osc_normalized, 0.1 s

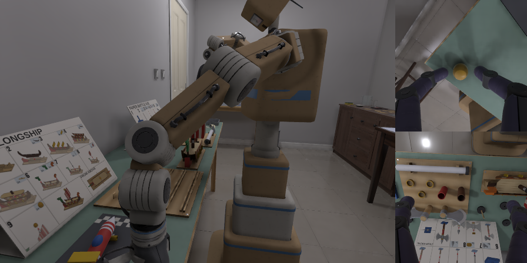R 308 -350 314, 0 0 -100, 0 100 0, 126, tips 0 -74 146, 0 74 147. L 289 673 13, 0 0 -100, 71 -70 0, 36, tips 0 26 146, 0 -26 146. Base. Camera 162 961 423, 15 -96 -25, -99 -16 2

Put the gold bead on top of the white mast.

[0.000, 0.000, 0.000, 0.000, 0.000, 0.000, -1.00, 0.000, 0.000, 0.000, 0.000, 0.000, 0.000, -0.003, -0.001, -0.004, 0.000, 0.000, 0.000, 0.43, 0.000, 0.000, 0.000, 0.000, 0.000, 0.000, 0.000, 0.000, 0.000]
